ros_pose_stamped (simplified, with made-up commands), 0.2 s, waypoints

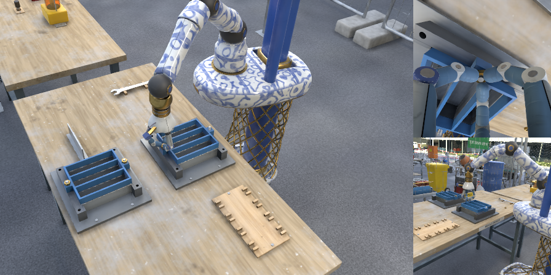R 473 366 83, -1 1 -100, 20 -98 -2, 11, tips 0 -14 133, 10 5 134, -13 8 133. Base. Camera 736 1310 1031, -30 -67 -68, -93 37 5
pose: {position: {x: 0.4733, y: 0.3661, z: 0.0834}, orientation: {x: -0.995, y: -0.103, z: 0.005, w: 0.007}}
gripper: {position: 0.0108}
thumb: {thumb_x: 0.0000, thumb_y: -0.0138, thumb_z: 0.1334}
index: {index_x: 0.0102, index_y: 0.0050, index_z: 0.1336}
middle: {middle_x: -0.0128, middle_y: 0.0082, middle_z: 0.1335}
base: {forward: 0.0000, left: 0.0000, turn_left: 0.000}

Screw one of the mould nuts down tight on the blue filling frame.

pose: {position: {x: 0.4719, y: 0.3634, z: 0.0802}, orientation: {x: -0.997, y: 0.083, z: 0.008, w: 0.002}}
gripper: {position: 0.0000}
thumb: {thumb_x: 0.0000, thumb_y: 0.0055, thumb_z: 0.1179}
index: {index_x: -0.0135, index_y: -0.0076, index_z: 0.1094}
middle: {middle_x: 0.0106, middle_y: -0.0057, middle_z: 0.1112}
base: {forward: 0.0002, left: 0.0004, turn_left: 0.001}
